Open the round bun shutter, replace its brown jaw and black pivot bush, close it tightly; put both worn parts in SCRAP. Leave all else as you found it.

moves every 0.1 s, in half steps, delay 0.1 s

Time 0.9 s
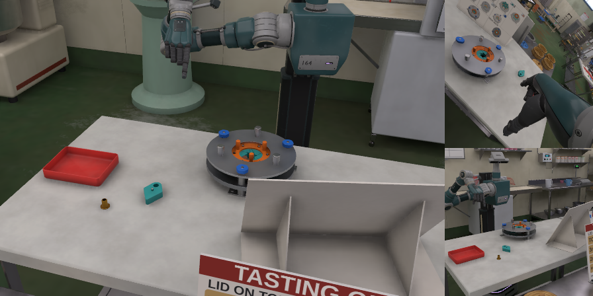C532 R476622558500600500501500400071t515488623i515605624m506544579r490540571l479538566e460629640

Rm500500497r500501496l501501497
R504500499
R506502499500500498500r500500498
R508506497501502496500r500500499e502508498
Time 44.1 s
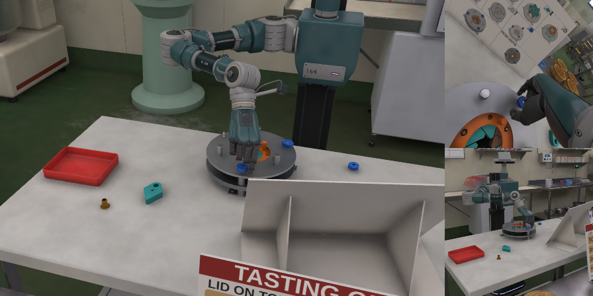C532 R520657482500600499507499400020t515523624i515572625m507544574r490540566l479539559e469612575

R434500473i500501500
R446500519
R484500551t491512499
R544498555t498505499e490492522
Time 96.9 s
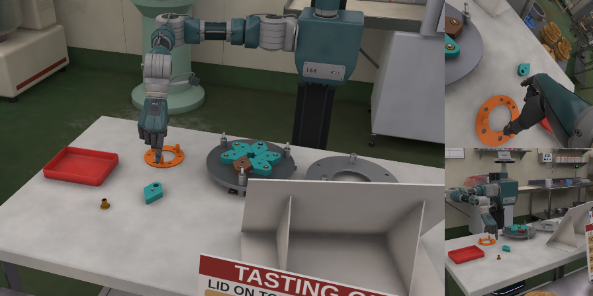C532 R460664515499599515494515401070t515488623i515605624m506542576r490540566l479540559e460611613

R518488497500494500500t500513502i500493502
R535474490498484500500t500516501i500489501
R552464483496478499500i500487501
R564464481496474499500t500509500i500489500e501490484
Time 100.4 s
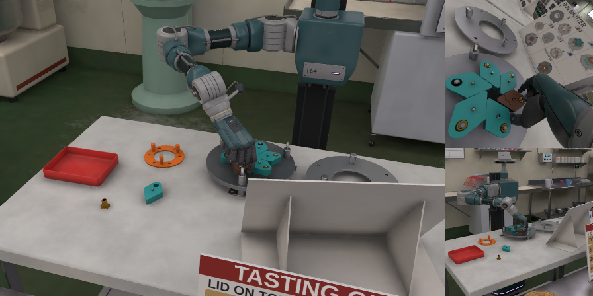C532 R515665495500600499572500430033t513514624i515581626m506543574r490540566l478539560e465613585

Rt502504500i500496500
Rr500500499
Rt502511499i501489499m500500497r500500497l501500498
Rt503518497i502482497l501500497
Rt502519496i502481496m500500497r500500497
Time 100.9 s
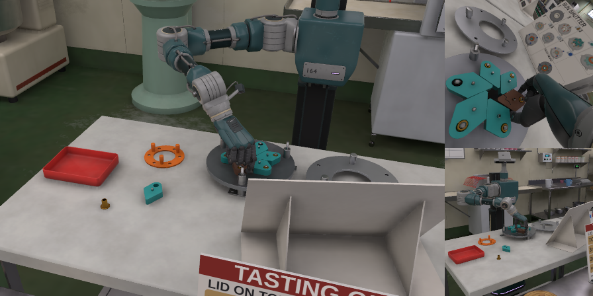C532 R515666495500600500572500430027t514518624i515576625m506544573r490540565l479539559e465613585

Rt502521496i502479496m500500497r500500497l501500497
R502492502m500500497r500500497
R502484502m500500497r500500497l500500498
R502474502m500500497r500500497l500500498
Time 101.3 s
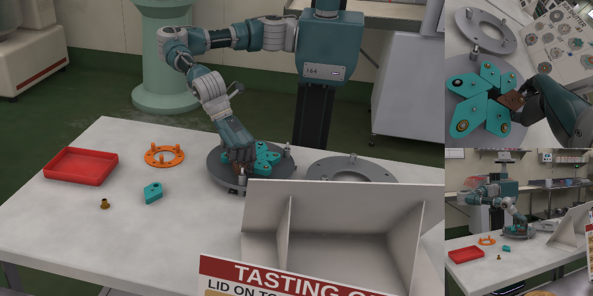C532 R515665495500600500572500430026t514519624i515576625m506544569r490540561l479539555e465613585

R502466502500502500500
R500450500500508500500m500500497r500501497l500501498
R490436502500518500500e498470511
R460440505500530500500m500501497l500501498
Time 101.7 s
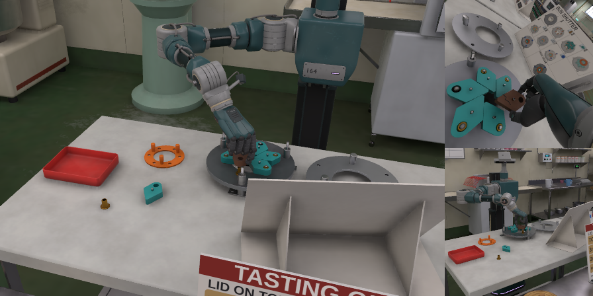C532 R514657495500600499569500428026t514519624i515576626m506544565r490540558l479540553e464611585

R428454508500538500500
R405476512500540500500r499501499l500501499
R396488511500542502500
R396500511500542502500
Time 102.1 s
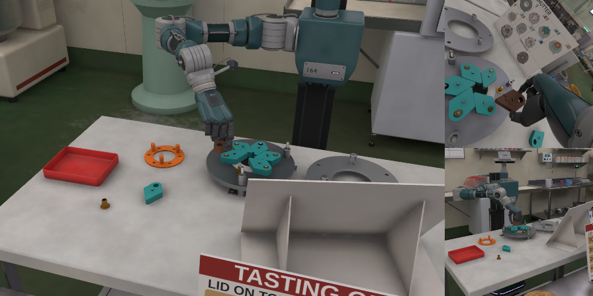C532 R498649497500600499547499412026t514519624i515576626m506545563r490541556l478541551e462607593

R396504511500542500500r500502499
R396508511500542500500
R396510511500544502500e497498533
R398512511500544502500
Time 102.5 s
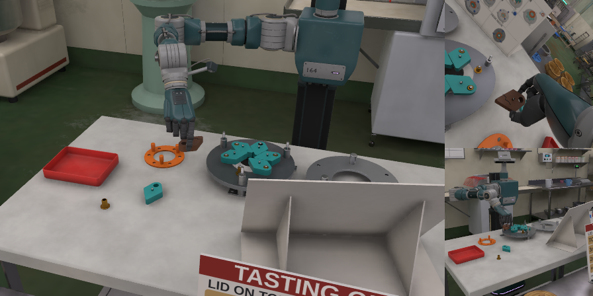C532 R476650499500600500518500402026t514519624i515576626m506545563r490543556l478541551e461609602

R398514511500542502500
R397518513500542502500
R397518513500542502500
R398518511500544500500
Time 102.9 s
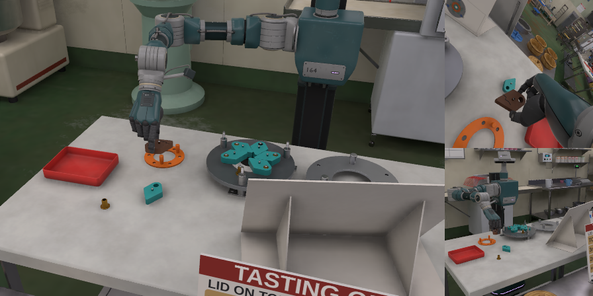C532 R454654502500600500487500401026t514519624i515576626m506545563r490543556l478541551e460609607

R398518511498544500500
R398520511498542502500
R401520513500542502500
R404520510500540502500
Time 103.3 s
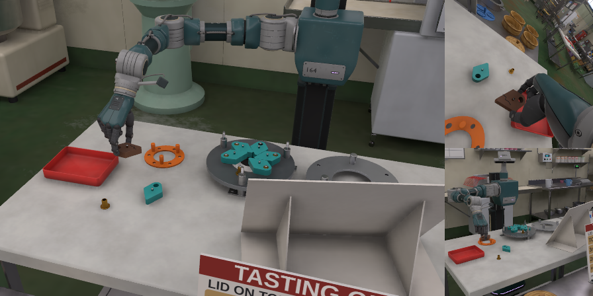C532 R435658504501600500461500408026t514519624i515576626m506545563r490543556l478541551e460610607

R410520509500538502500
R422516509500534502500
R439514508500526502500
R450510506500518502500
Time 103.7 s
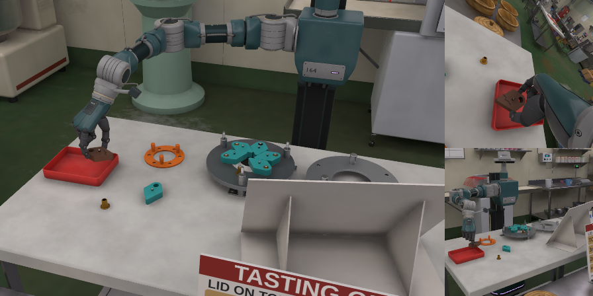C532 R414663506501600501435501424026t514519624i515576626m506545563r490543556l478541551e461611602

R462508504498512502500
R478504504
R494500503
hold
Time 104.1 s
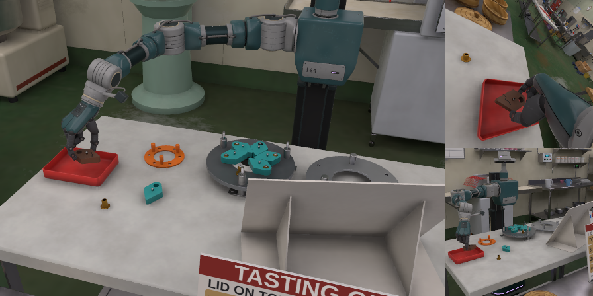C532 R407665507500600500430500429026t514519624i515576626m506545563r490543556l478541551e461612599

hold
hold
R507508503498500498500
R511520504t501521495e498496502
R509528505498500498500e500498502
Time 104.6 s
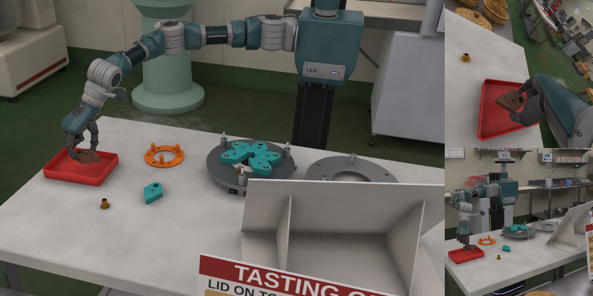C532 R407665507500600500430500428026t514519624i515576626m506545563r490543556l478541551e461612599

R506528501e501502496
R504528501
R504522501
R505518503
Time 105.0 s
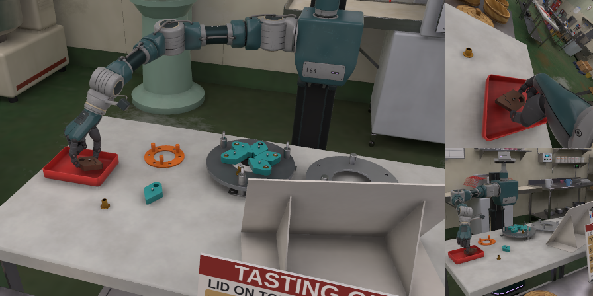C532 R408671507501600498430500428026t513519624i515576626m506545563r490543556l478541551e461612599

R505514503
hold
hold
Rt502515497i502484497
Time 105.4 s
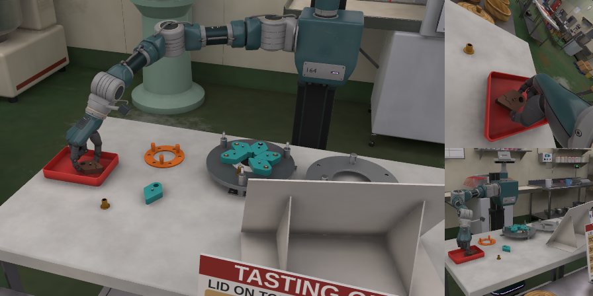C532 R408674507501600498430499428026t513519624i515576626m506545563r490543556l478541551e461613599

Rt500505499i500495499
R502498502t500499500i500501500
R502496502t500499500i500501500
R502488502t500499500i500502500
R504476501t500498500i500502500
R504462501t500495500i500504500m500500502r500499501l500499501
R506454501500504500500t501496500m500499506r500499502l501498503
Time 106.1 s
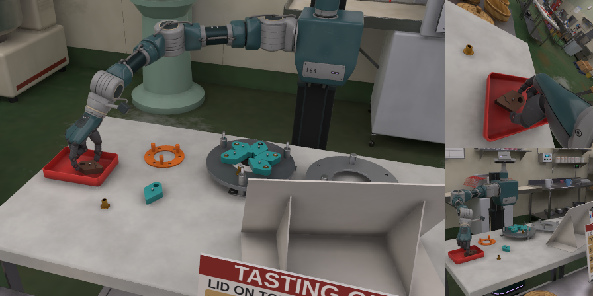C532 R408673507501600499430500428030t513517624i515579625m506545563r490543556l478541551e461613599

R518450501500528500500i500501500m500500506r500498506l501498505
R535448502500556500500m500500506r500499504l500500504
R553456501500572500500t501500500m500500505r500497504l500500503
R565470501500578500500m500499504r500498503e507480468
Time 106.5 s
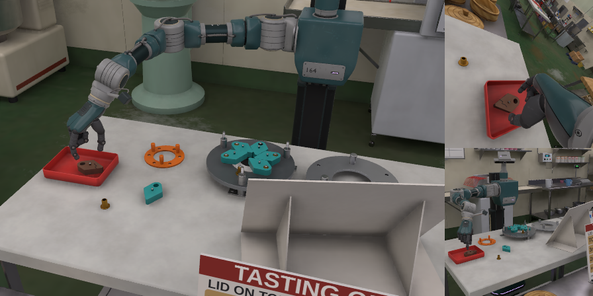C532 R410664507501600498422500438035t514513624i515582626m506544569r490541560l479539555e461610600

R573484502500578500500r500499503l500500502e508482454
R576490503500578502500m500500501e511492445
R578498503502578500500r500500502l501500502e516500436
R577504501502580500500m500500501r500501502l501500501e522498425
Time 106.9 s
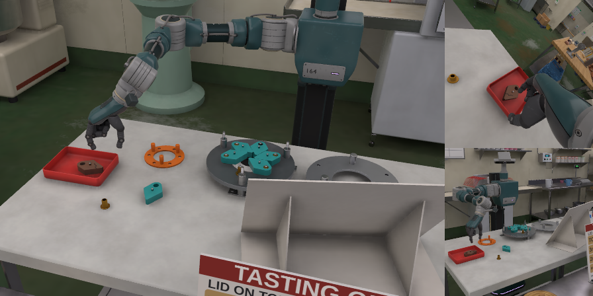C532 R425659507500600497400499495034t515513624i515581626m506543574r490539564l478540558e462607593

R575506501502580500500
R576506503502578500500l500500501
R578508503502578500500
R576512503502576500500e533498432
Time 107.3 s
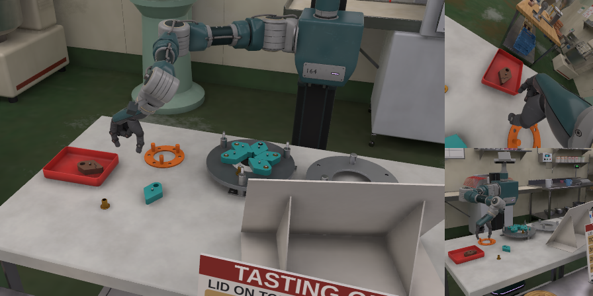C532 R438659507498600498409499542034t515513624i515581626m506543574r490540566l479540559e467607579

R574512504500566498500e529486442
R566510505500552500500e524478461
R543506505500530500500e516486473
hold
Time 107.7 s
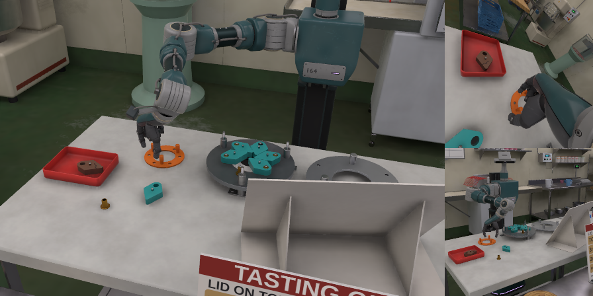C532 R454662507497600499443500582034t515513624i515581626m506543574r490540566l479540560e472605568

hold
hold
B500497504
B500489514
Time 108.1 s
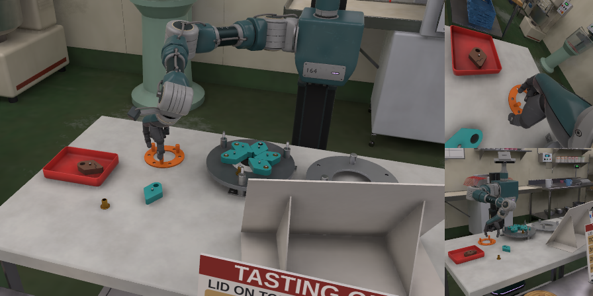C532 R456662508498600499448500585034t515513624i515581626m506543574r490540566l479540560e473604567

B502477529
B503467543
B504460552
B504458554
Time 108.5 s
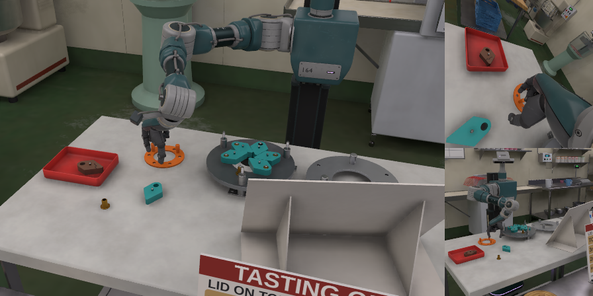C532 R456662500498600499442500581034t515513624i515581626m506543574r490540566l479540560e469604560

B505460552
R507496503500500500500 B504466544
B503476532
B501488516
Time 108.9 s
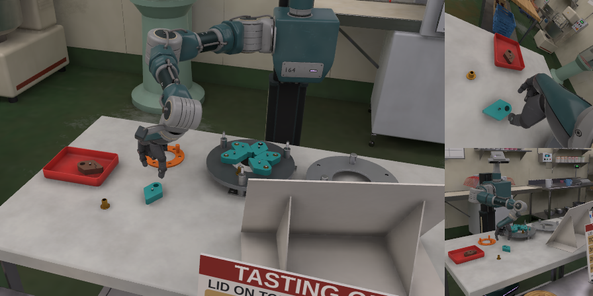C532 R458663483498600499430500572034t515513624i515581626m506543574r490540566l479540560e462604545

R505496503
hold
hold
hold
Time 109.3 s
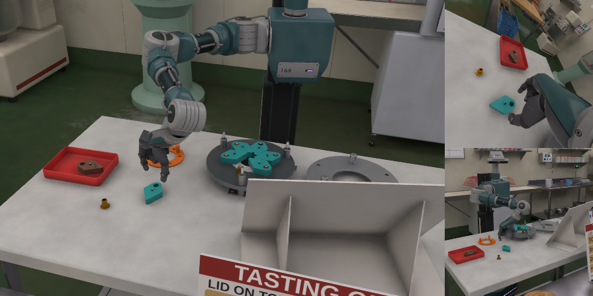C532 R460662480498600499428499570034t515513624i515581626m506543574r490540566l479540560e461604542

hold
hold
hold
R501510504t500499500i500501500
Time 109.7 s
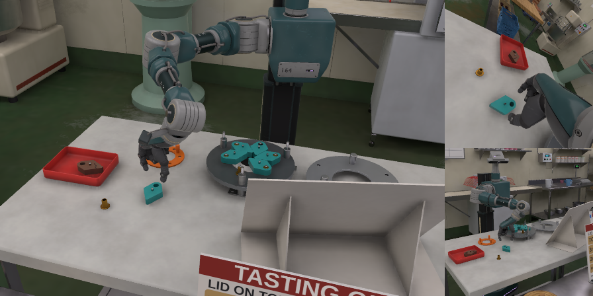C532 R459663480498600499428500570034t515513624i515581626m506543574r490540566l479540560e461604542

R497522505502500498500t500498500i500502500e503504495
R495528505e505502493
R497522505502502498500e505500495
R501514504
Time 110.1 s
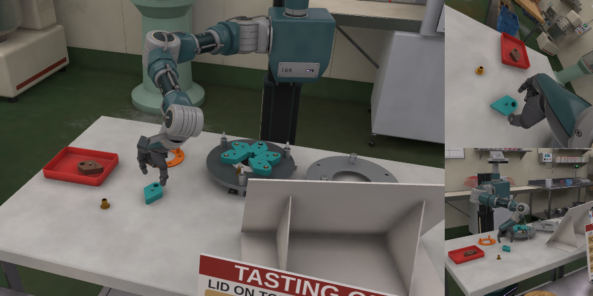C532 R458666481499600500428500570037t515511624i515583626m506543574r490540566l479540560e461604542

hold
hold
hold
R506508501
R512518500
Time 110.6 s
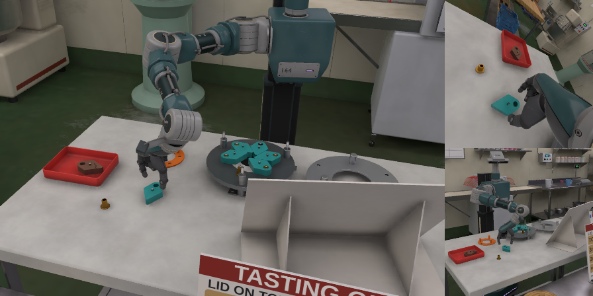C532 R458668481500600500429500570037t514511624i515583626m506543574r490540566l479540560e462605542

R510526500
R506526501
R502522502
R502516502
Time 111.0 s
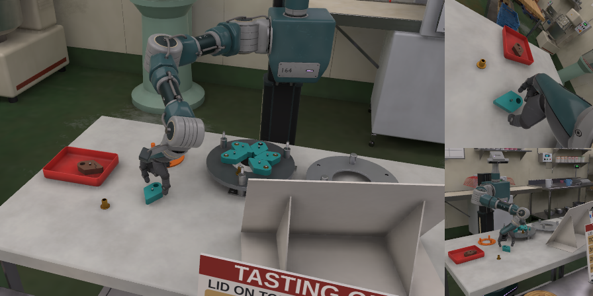C532 R460673480500600500429500570037t514511624i515583626m506543574r490540566l479540560e462607540

hold
hold
hold
hold
Rt501503500i500497500
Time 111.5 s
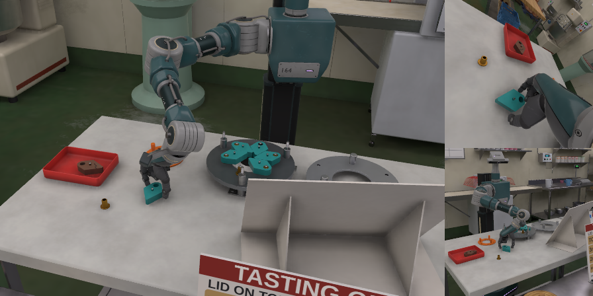C532 R460675480500600500429500570037t514511624i515583626m506543574r490540566l479540560e463608540

Rt501505500i500495500
Rt500505500
Rt500504500i500495500
Rt500503500i500495500
Rt500503500i500495500
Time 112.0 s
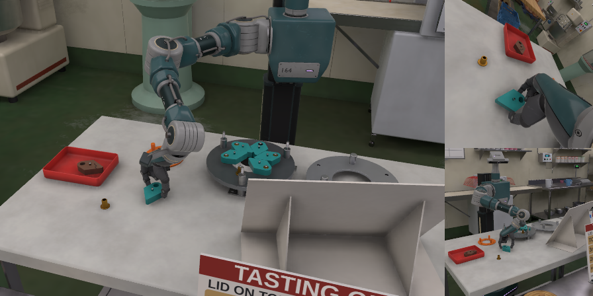C532 R460675480500600500429500570030t515516624i515578626m506543574r490540566l479540560e463608540

hold
Rt501511499i501489498m500500497r500500498l500500498
Rt501518497i502482496r500500497
Rt501520496i502481495m500500497r500500497l501500497
Rt501522495i502480495m500500497r500500497
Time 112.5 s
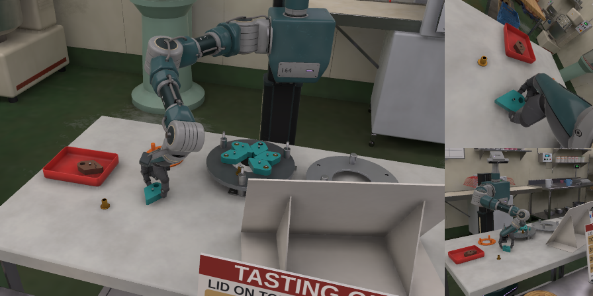C532 R460675480500600500429500570027t515517624i515575625m506543572r490540564l478540558e463608540

R502492502m500500497r500500497l501501498
R502482502m500500497r500500497l500500498
R503472504t502521496m500500497r500500497l500500498
R501468504
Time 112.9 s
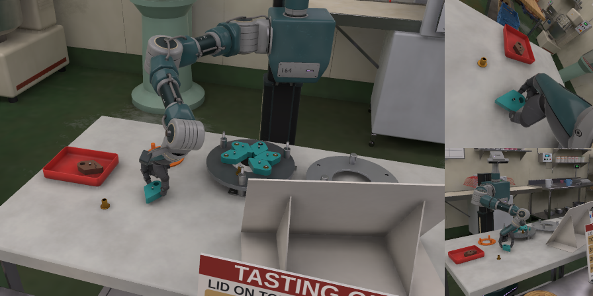C532 R460673480500600500429500570026t515518624i515575625m506543568r490540560l479540555e463608540

R500478502m500500497r500501497l500501498
R502490502
hold
Rm500501498r499501499l500501498
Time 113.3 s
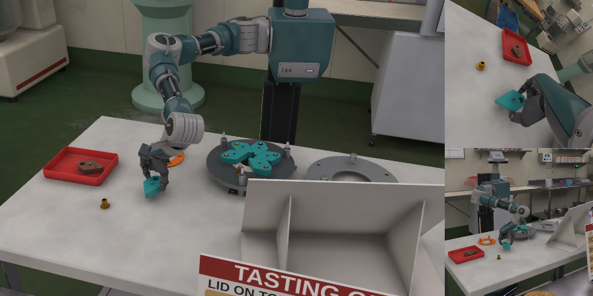C532 R460670480500600500429500570026t515518624i515575625m506543565r490541557l478541553e462606541

hold
hold
R519484507500468500500t501521496m500501499r500502499
R539472512500438500500e475470531
R549464516498422500500
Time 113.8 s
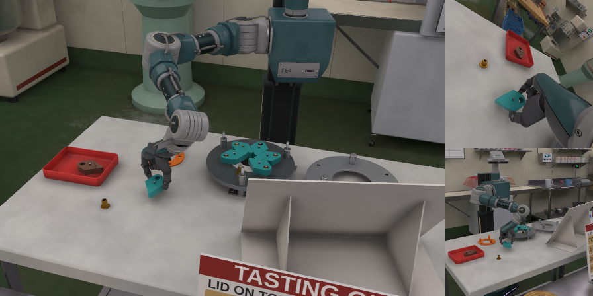C532 R461669480500600500424500565027t515518624i515575625m506545563r490542556l478542551e461605542

R549466516500422500500
R549468514500422498500
R549470514500422498500
R549470516500420500500e472482541
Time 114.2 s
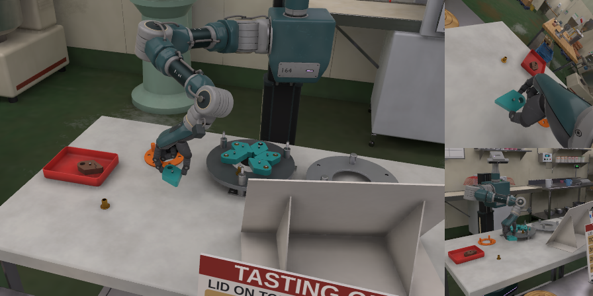C532 R471662483500600500401500514027t515518624i515575625m506545562r490543556l478542551e455600550

R551470516500420500500
R551470516500422500500
R551470516500422498500
R551472516500422498500
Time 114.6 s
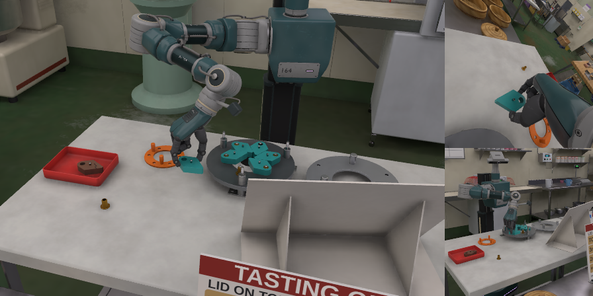C532 R482656486500600500412500452027t515518624i515575625m506545562r490543556l478542551e449597558

R551474516500422498500e477498544
R553476515500422500500
R555476515500420500500
R556480517500420498500
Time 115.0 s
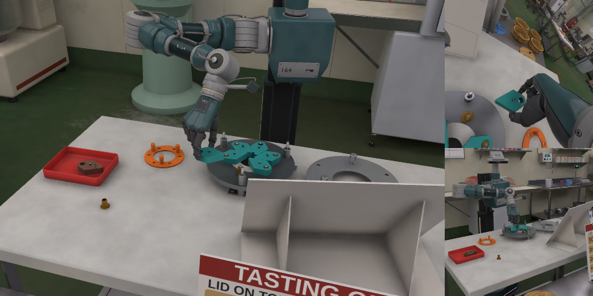C532 R493651489501600500452501412027t515518624i515575625m506545562r490543556l478542551e445597567

R553482515500422498500
R556490517500422498500
R557496515500422498500
R555508515502420498500e497502507
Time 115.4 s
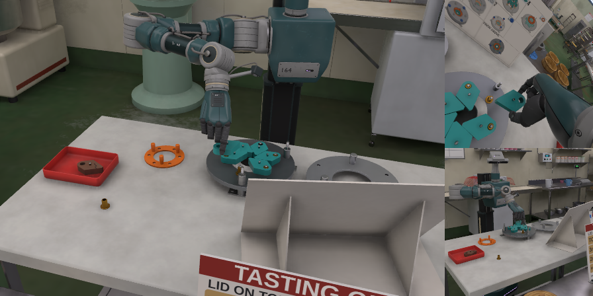C532 R504648492500600501507501400027t515518624i515575625m506545562r490543556l478542551e442599572

R549518514502422498500
R538530510500426498500
R526540508500434498500
R513540506502454498500
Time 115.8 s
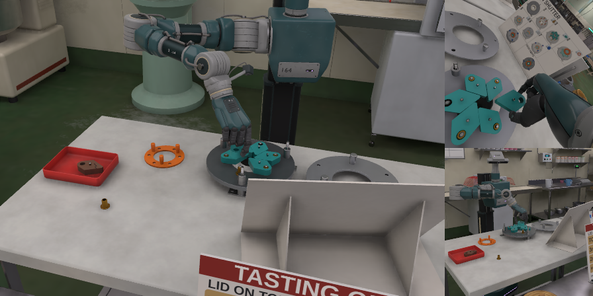C532 R513653494500600501558501419027t515518624i515575625m506545562r490543556l478542551e442600572

R507534503502474498500
R503520504500490500500
R503508504
hold
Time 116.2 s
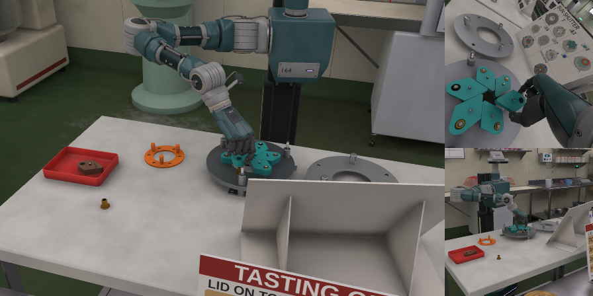C532 R514658494500600502571501430027t515518624i515575625m506545562r490543556l478542551e442603570

hold
R504504501496496501500
R508510501492494499500
R507512503492496499500
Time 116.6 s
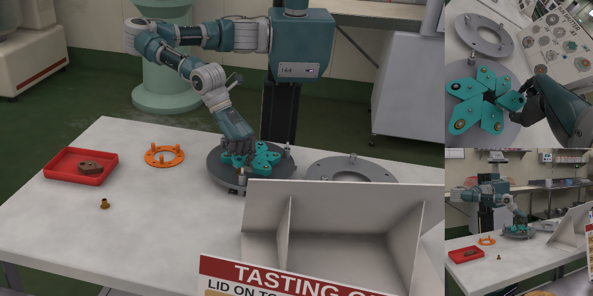C532 R514659494500600501572500430027t515518624i515575625m506545562r490543556l478542551e442603570

R505508505492498501500
R503504506
R503504506500500500500
R505502505
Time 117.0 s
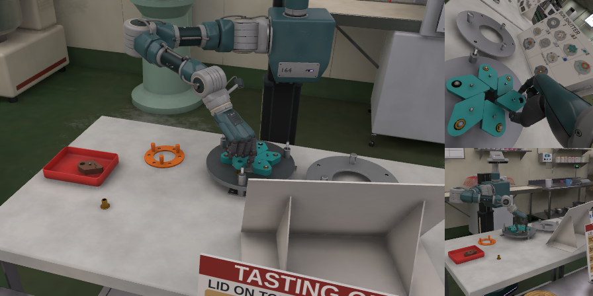C532 R515661495500600495573497432027t515518624i515575625m506545562r490543556l478542551e442604571

R505502503502500500500
R503502504502500500500
R501502504504500499500
R500502502
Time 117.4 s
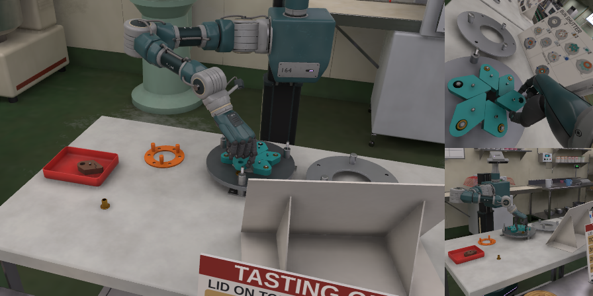C532 R515662495500600497573498432027t515518624i515575625m506545562r490543556l478542551e442604571

R502504500
hold
hold
hold
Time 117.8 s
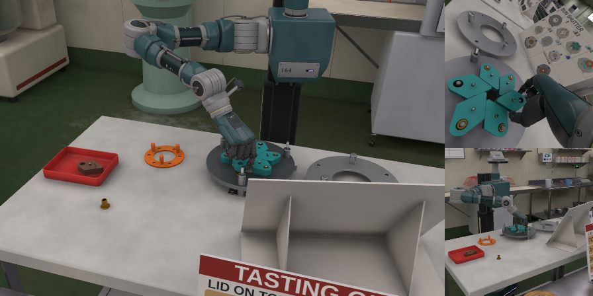C532 R515663495501600498573498432027t515518624i515575625m506545562r490543556l478542551e442605571

R502504500504500499500
R502510500506500499500
R502512500506500499500
R502510500504500497500
R502508502
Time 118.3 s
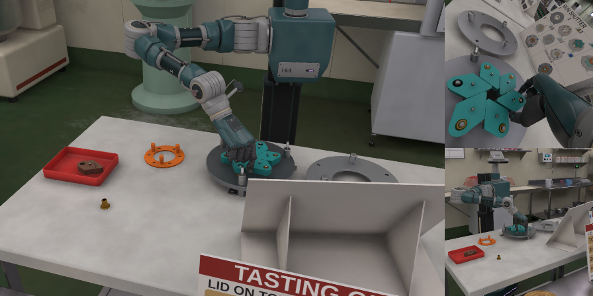C532 R515665495501600502573500432027t515518624i515575625m506545562r490543556l478542551e442605569

R502506502502500500500
R500504502
hold
hold
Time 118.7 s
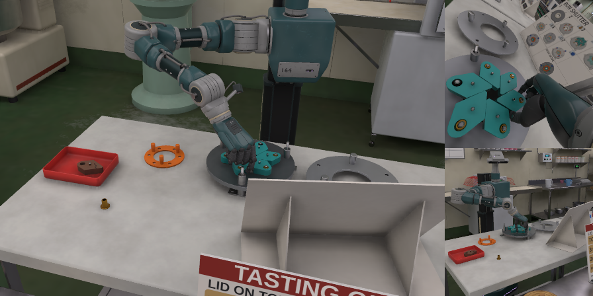C532 R515666494502600503573500432027t515518624i515575625m506545562r490543556l478542551e443605569

Rt500511499i501490499
R502500502t500499500i500499500
R500498500i500501500
R498496498t500499500i500501500
R498488500t500499500i500502500
R500478502t500498500i500502500e497488507
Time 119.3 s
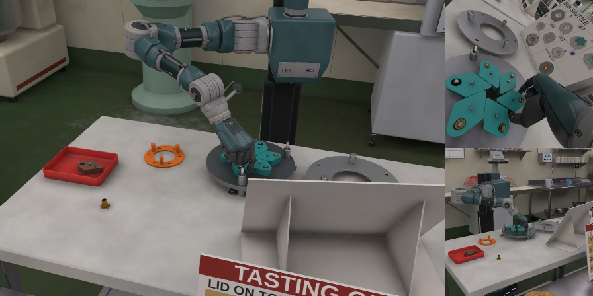C532 R514666494502600503573501432030t515516624i515577625m506545562r490543556l478542551e443605569

R503472504t500496500i500503500
R504472501t500497500m500499503r500499502l500499501
R502482502m500499506r500500504l501497503
R502492502r500499504l500499504
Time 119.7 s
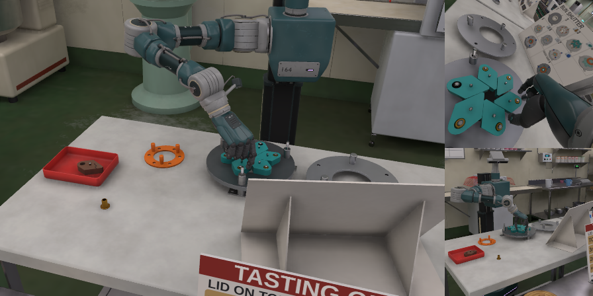C532 R514661494502600503573501432035t515512625i515580625m506545563r490543556l478542551e442603569

Rt500501500m500500506r500497504l500499503
Rm500500506r500498504l500500502
Rr500499505l500500503
Rr500501503
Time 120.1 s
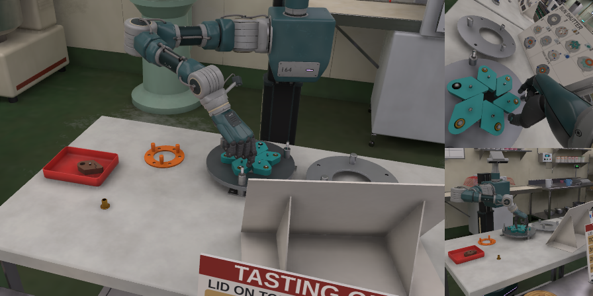C532 R514660494502600503573501432034t515513624i515580625m506544571r490540562l478539555e442603569

R502494502m500500501r500500502l501500502
R502484502r500500501l501500502
R502476502
R502472502
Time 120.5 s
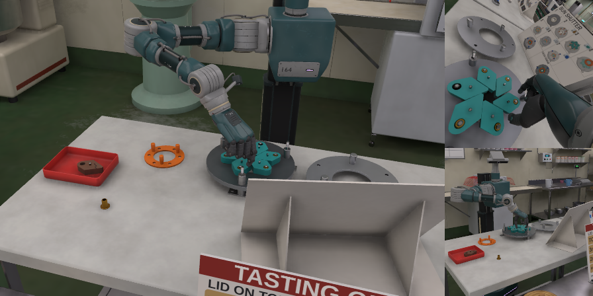C532 R514659494502600503573501432034t515513625i515580625m506544574r490540565l479540558e442603569

R502464502l500499501
R502454502
R502458502
R502478502
